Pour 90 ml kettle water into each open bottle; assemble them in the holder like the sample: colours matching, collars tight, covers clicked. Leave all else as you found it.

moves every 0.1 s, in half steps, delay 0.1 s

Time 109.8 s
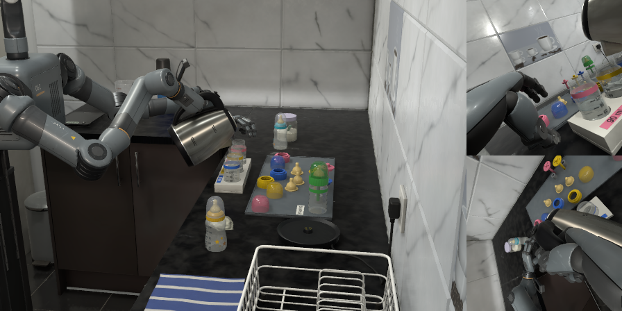C518 R471609730516509598564575483000t538573597i523539603m506535570r487534564e402627620 L509658773546571447436568535068t516496623i527412625m506411625r487460567e392627778

hold
hold
R497496499
hold
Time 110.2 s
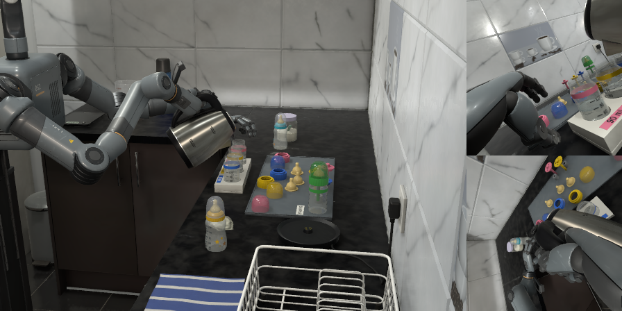C518 R470609729516508598566573483000t538573597i523539603m506535570r487534564e402628620 L509658773546571447436568535068t516496623i527412625m506411625r487460567e392627778

hold
hold
hold
hold
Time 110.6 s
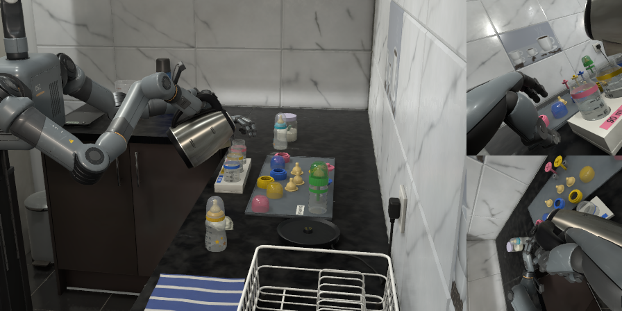C518 R470610729516508598566573483000t538573597i523539603m506535570r487534564e402628620 L509658773546571447436568535068t516496623i527412625m506411625r487460567e392627778

hold
hold
R496494493
R493494485496500498500e498500485
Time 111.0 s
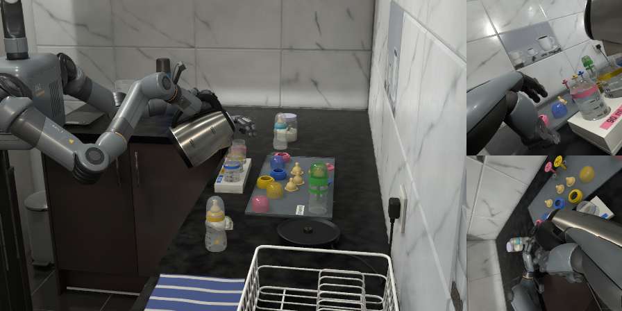C518 R470610729516508598566573483000t538573597i523539603m506535570r487534564e402628619 L509658773546571447436568535068t516496623i527412625m506411625r487460567e391627778

R492496475e494502475
R491496466e493504469
R490496457e489506462
R489496451e487506459
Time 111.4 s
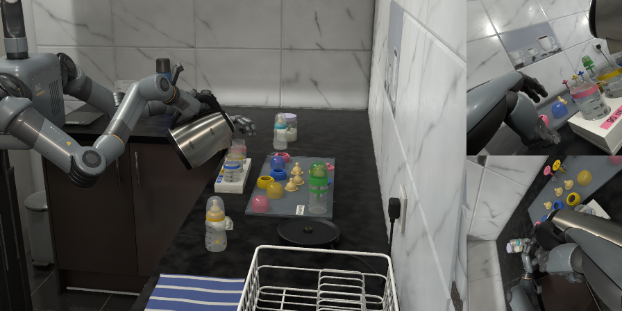C518 R469610722516508598567573483000t538573597i523539603m506535570r487534564e399630613 L509658773546571447436568535068t516496623i527412625m506411625r487460567e392627778

R488496449e485506455
R488496449e485504455
R489494455497500499500e486502462
R492494463e486502466
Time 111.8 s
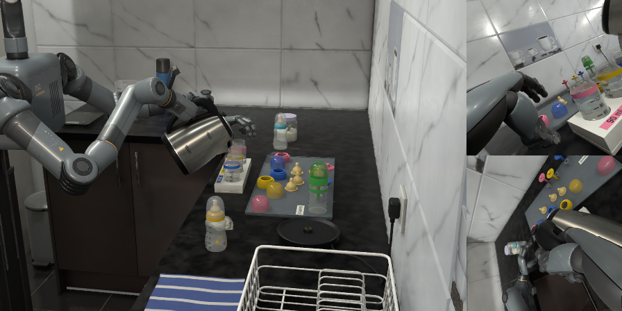C518 R467610712516508598567573483000t538573597i523539603m506535570r487534564e395632605 L509658773546571447436568535068t516496623i527412625m506411625r487460567e392627778

R493496474e492500475
R495496484e497498483
R496496493e499498491
Re501498495
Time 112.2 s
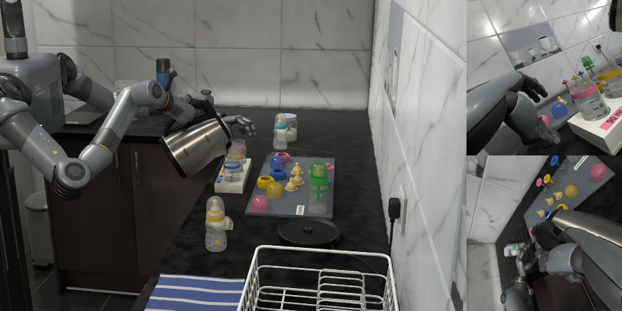C518 R466610707516507598567573484000t538573597i523539603m506535570r487534564e393632602 L509658773546571447436568535068t516496623i527412625m506411625r487460567e392627778

R497494499
hold
hold
R501492502496500500500
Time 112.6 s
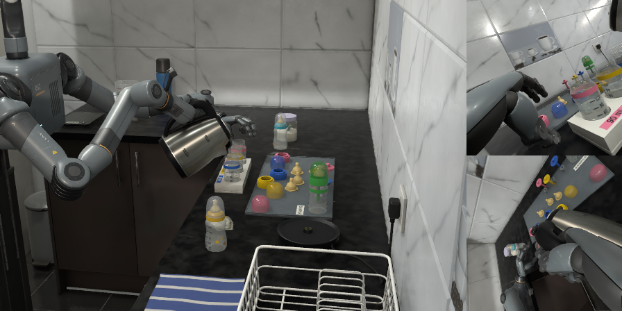C518 R466610707516507598567573484000t538573597i523539603m506535570r487534564e393632602 L509658773546571447436568535068t516496623i527412625m506411625r487460567e392627778

R504490502495500503500
R507488503494500506500
R507490503494500506500
R507488500495500503500
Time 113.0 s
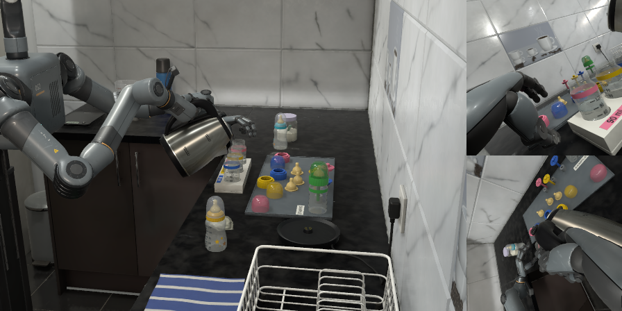C518 R468609708516509598565574483000t538573597i523539603m506535570r487534564e396630603 L509658773547571447436568535068t516496623i527412625m506411625r487460567e392627778

R507488500495500503500
R504490500495500503500
R500492500495500503500
R498494501495500503500
